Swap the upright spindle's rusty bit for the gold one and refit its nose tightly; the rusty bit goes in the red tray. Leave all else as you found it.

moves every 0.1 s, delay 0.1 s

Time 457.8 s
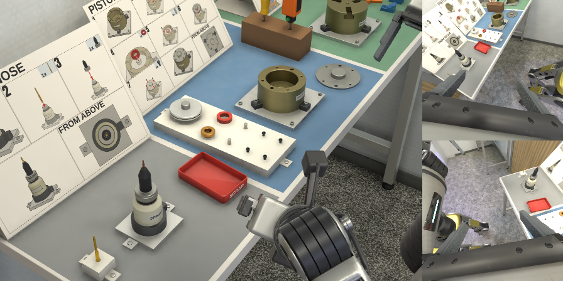C540 R584660482447567448426494567110e649675546 L523665400497566575591533475110e563675318

hold
L498501503499501501500
L494503507497503503500
L487506516493507506500
L480509525489510510495
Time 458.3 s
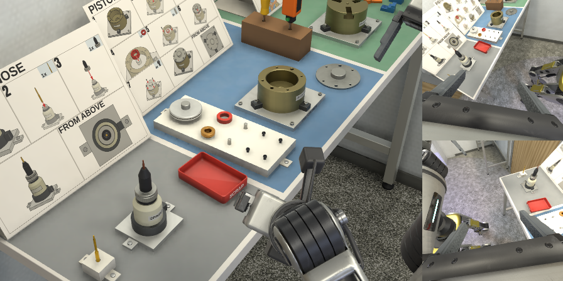C540 R584660482447567448426494567110e649675546 L520667403497569572588536469110e558672319

L473513534487513512500
L467515540486515513497
L464515543485517512500
L464515545485517512500
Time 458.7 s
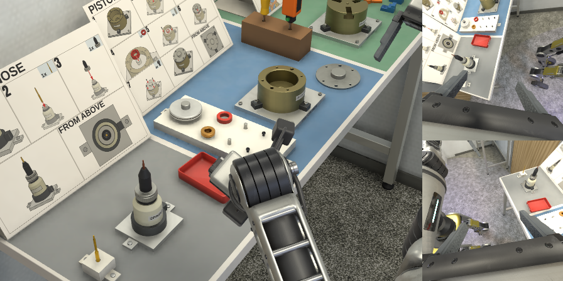C540 R584660482447567448426494567110e649675546 L507673419498582557571541443102e532664331

L464515545485518511500
L464515544486518510495
L464515544486519509500e460497563
L464515544485519508497e468495564
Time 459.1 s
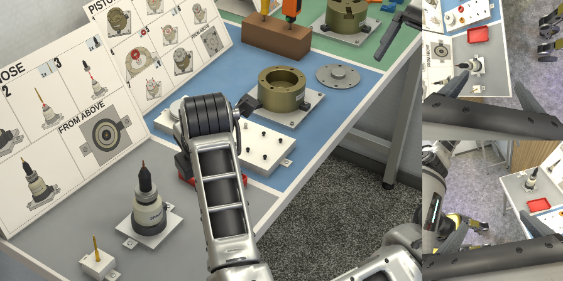C540 R584660482447567448426494567110e649674546 L492679439499592539546535418097e510664356

L464514544485520507500e475493567
L463514544485520506500
L463517543486522505500
L465522542486525505496
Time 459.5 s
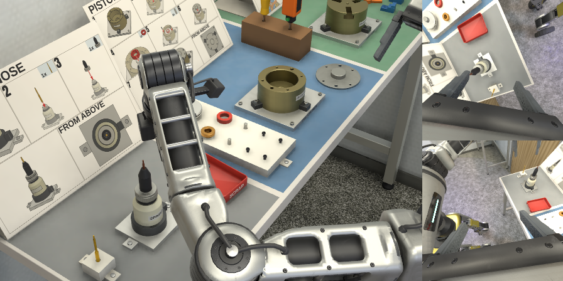C540 R584660482447567448426494567110e649674546 L477686458501598518516518403094e502661386

L469530536487528504500
L475537528489530503500
L483540517492529502500
L490539508496525502500
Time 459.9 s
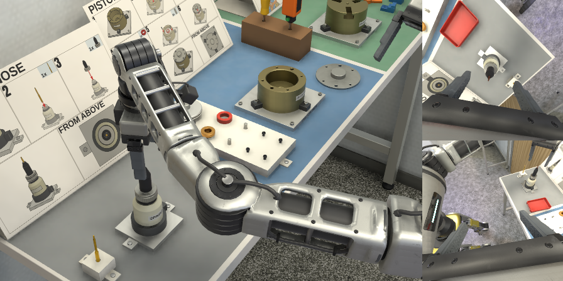C540 R584660483447567448426494567110e649674546 L467701470501600501474501403090e504662410

L495532503499518501500
L498522500500511501500
L499511500500506501500
hold
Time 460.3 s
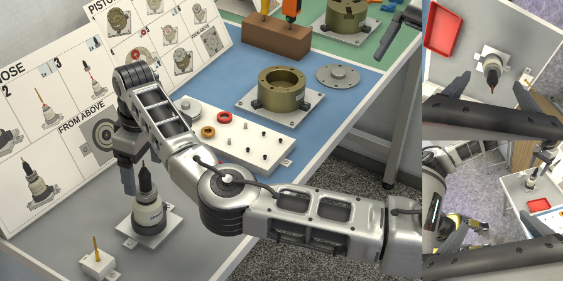C540 R584660482447567448426494567110e649675546 L466711471500600500456500410090e504666411

L500500500
hold
L500499500500500500468
L500505500500505500500
L501513500500514500470
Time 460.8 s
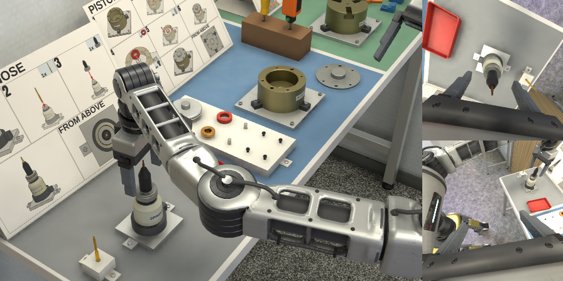C540 R584660482447567448426494567110e649675546 L466711471500600500453500412058e504666410

L501519500500519500500
L501520500500521500495
L500516500500516500500
L500508500500507500480
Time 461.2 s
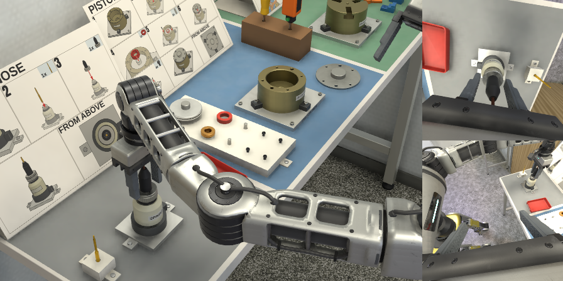C540 R584660482448567448426494567110e649675546 L466719471500600500431500428050e504670410

hold
L500501500
L500501500500485500500
L500501500500462500500
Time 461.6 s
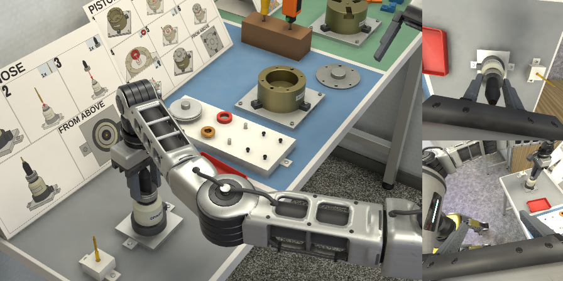C540 R584660482447567448426494567110e649675546 L466719471500600500436500423042e504670410

L500501500500446500500
L500501500500440500500
L500501500500439500500
L500501500500440500500
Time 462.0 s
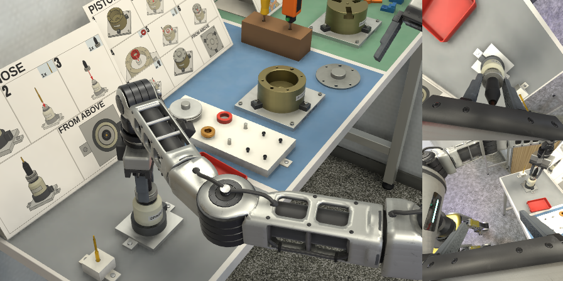C540 R584660482447567448426494567110e649675546 L466719471500600500512500401042e504670410

L500501500500440500500
L500501500500440500500
L500501500500440500500
L500501500500440500500
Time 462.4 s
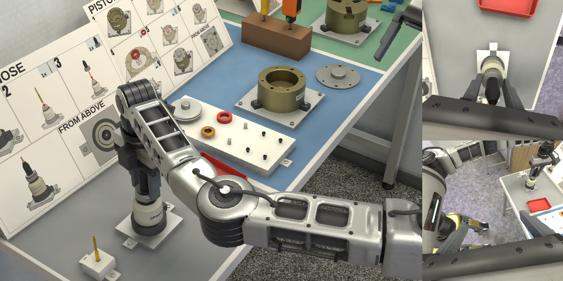C540 R584660482447567448426494567110e649675546 L466719471500600500584500445042e504671410

L500501500500440500500
L500501500500440500500
L500501500500440500500
L500501500500441500500
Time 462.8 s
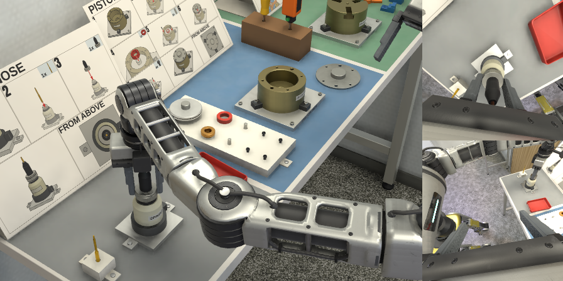C540 R584660482447567448426494567110e649675546 L466719471500600500595500530042e504671410

L500501500500441500500
L500501500500441500500
L500501500500440500500
L500501500500440500500
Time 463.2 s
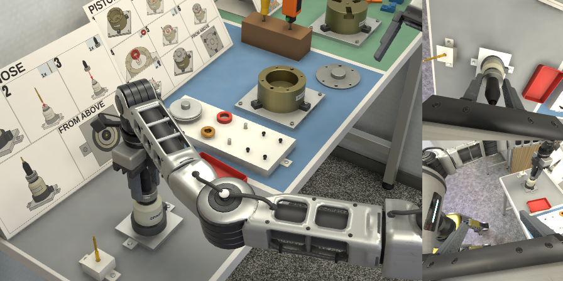C540 R584660482447567448426494567110e649675546 L466719471500600500539500592042e504672410

L500501500500441500500
L500501500500441500500
L500501500500441500500
L500501500500441500500
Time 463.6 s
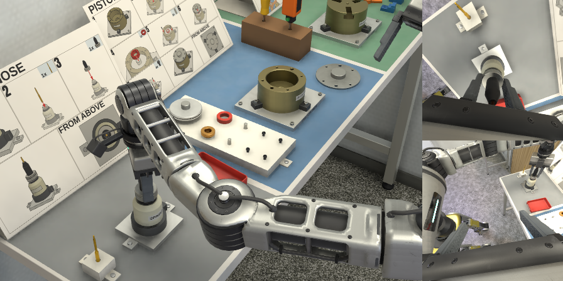C540 R584660482447567448426494567110e649675546 L466719471500600500465500594042e504673410

L500501500500440500500
L500501500500440500500
L500501500500441500500
L500501500500441500500
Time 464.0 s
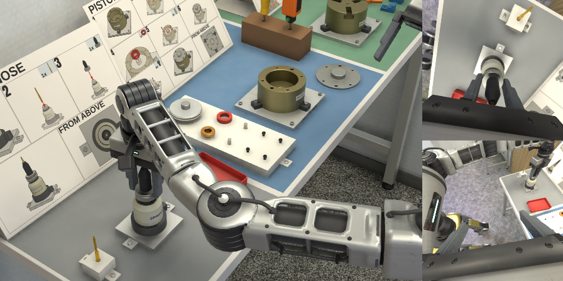C540 R584660482447567448426494567110e649675546 L466719471500600500403500523042e504674410

L500501500500456500500
L500501500500479500500
hold
hold
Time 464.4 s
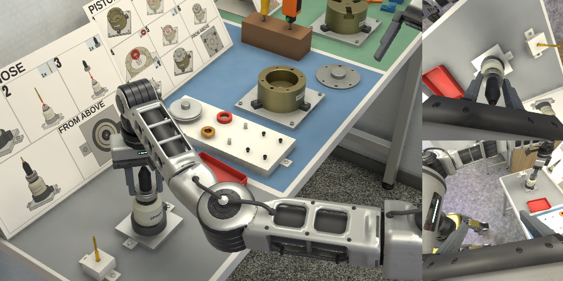C540 R584660482447567448426494567110e649675546 L466719471500600500401500483042e504674411

L500501500500504500513
L500501500500525500500
L500501500500548500500
L500499500500559500500
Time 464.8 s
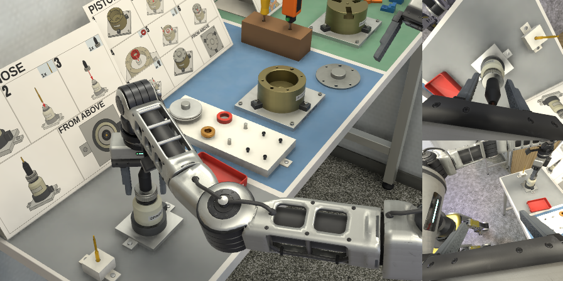C540 R584660482448567448426494567110e649675546 L466720471500600500402500518055e504674410

L500499500500561500500
L500500501500561500500
L500500500500561500500
L500500500500561500500
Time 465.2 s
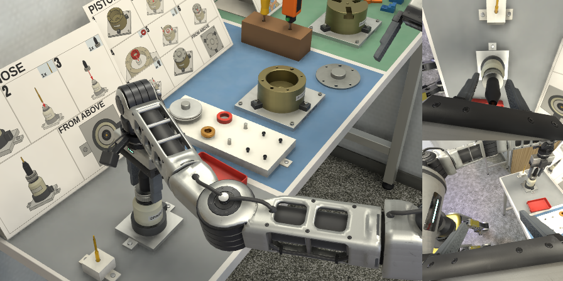C540 R584660482447567448426494567110e649675546 L466719471500600500452500588055e504673410

L500500500500561500500
L500500500500561500500
L500500500501561500500
L500500500500561500500
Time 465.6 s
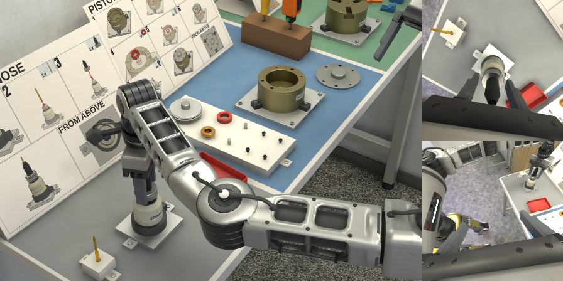C540 R584660483447567448426494567110e649675546 L466719471500600500539500592055e504672410

L499500500500561500500
L500500501500561500500
L500500500500561500500
L500500500500561500500
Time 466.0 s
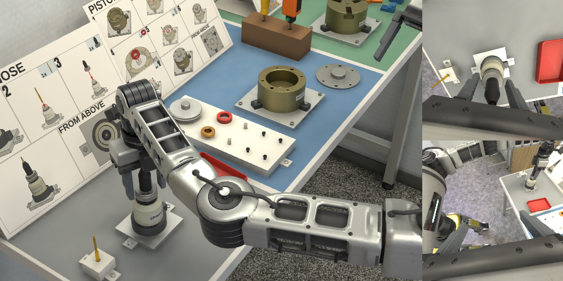C540 R584660482447567448426494567110e649675546 L466719471500600500596500527055e504671410

L500500500500561500500
L500501500500561500500
L500501499500561500500
L500500499500561500500
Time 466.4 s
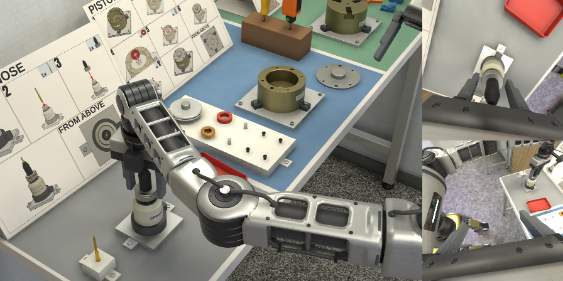C540 R584660483447567448426494567110e649675546 L466720471500600500581500442055e504670410

L500499500500561500500
L500500501500561500500
L500500500500561500500
L500500500500561500500
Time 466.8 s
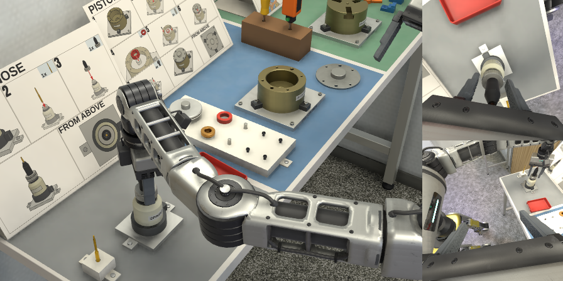C540 R584660483447567448426494567110e649675546 L466720471500600500505500400055e504670409

L500500500500553500475
L500500500500511500500
L500500500500466500500
L500500500500443500500
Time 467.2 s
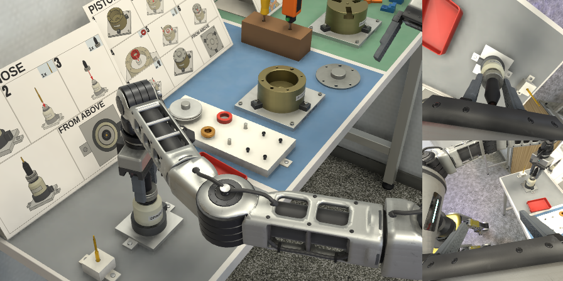C540 R584660483447567448426494567110e649675546 L466720471500600500485500401042e504670409

L500500500500439499500
L500500500500439499500
L500500500500439500500
L500500500500439500500
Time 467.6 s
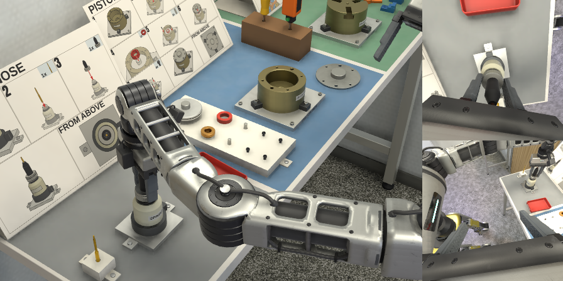C540 R584660482447567448426494567110e649675546 L466720471500600500568500427042e504670410

L500500500500439500500
L500500500500439500500
L500500500500438500500
L500500500500438500500
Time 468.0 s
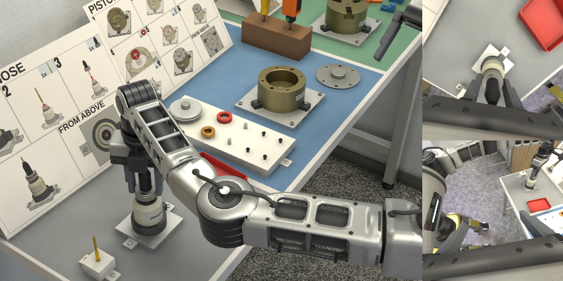C540 R584660482447567448426494567110e649675546 L466720471500600500600500508042e504671410

L500500500500439500500
L500500500500439500500
L500500500500439500500
L500500500500439500500
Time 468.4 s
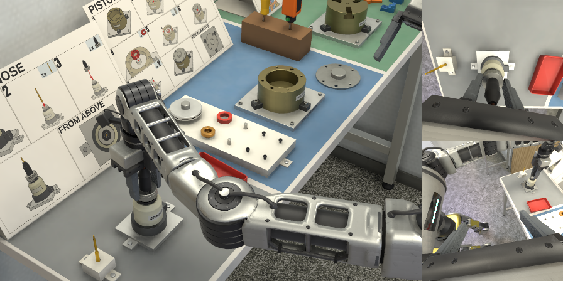C540 R584660482448567448426494567110e649675546 L466719471500600500556500583042e504671410

L500500500500439500500
L501500500500439500500
L501500500500439500500
L501500500500439500500
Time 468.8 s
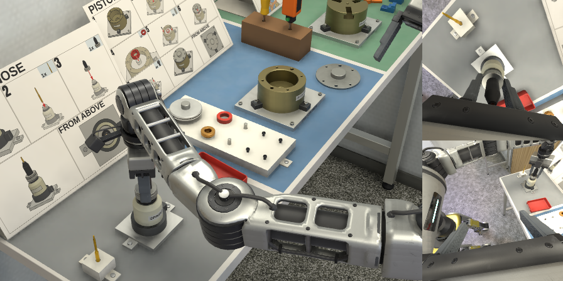C540 R584660482448567448426494567110e649675546 L466719471500600500471500596042e504672410

L500500500500439500500e501505502
L500500500500439500500
L500500500501439500500
L500500500501439500500
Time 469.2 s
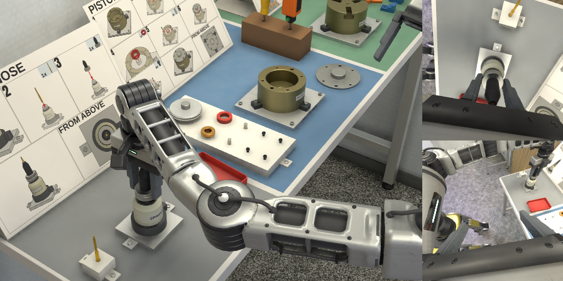C540 R584660483448567448426494567110e649675546 L466719471500600500407500537042e504674411

L500500500500442500500
L500500501500463500500
hold
L500500500500498500500
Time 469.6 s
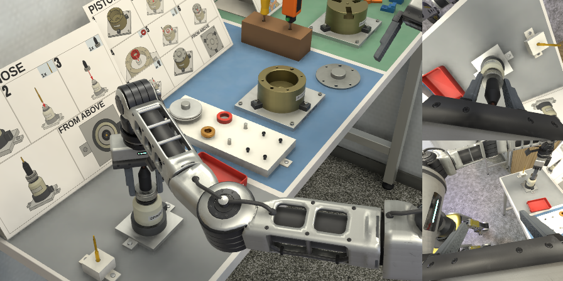C540 R584660482447567448426494567110e649675546 L466719471500600500401500483042e504674411

hold
hold
L500500500500525500513
L500500501500550500500
L500500500500560500500
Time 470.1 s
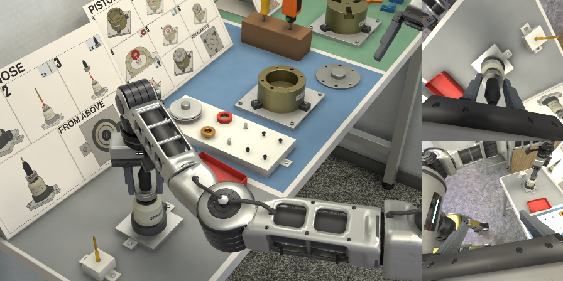C540 R584660482447567448426494567110e649675546 L466719471500600500402500518055e504674411

L500500500500561500500
L500500500500561500500
L500500500500561500500
L500500500501561500500
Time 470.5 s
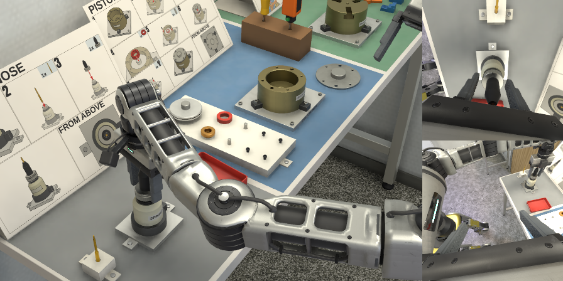C540 R584660482447567448426494567110e649675546 L466719471500600500452500588055e504673410

L500500500501561500500
L500500500500561500500
L500500500500561500500
L500500500500561500500
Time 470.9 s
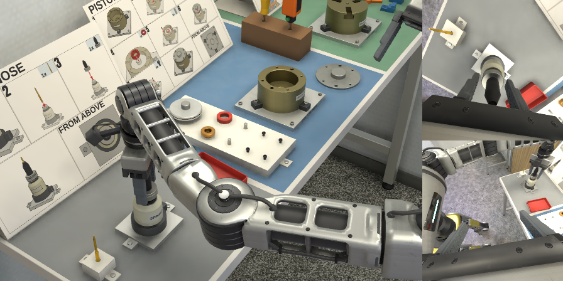C540 R584660483447567448426494567110e649675546 L466719471501600500539500592055e504672410

L499500500500560501500
L500500500500560501500
L500500500500561500500
L500501500500561499500
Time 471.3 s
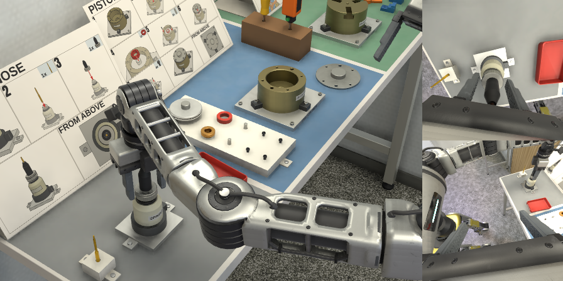C540 R584660482447567448426494567110e649675546 L466719471500600500596500528055e504671410

L500501500500561500500
L500500500500561500500
L500500499500561500500
L500500500500561500500
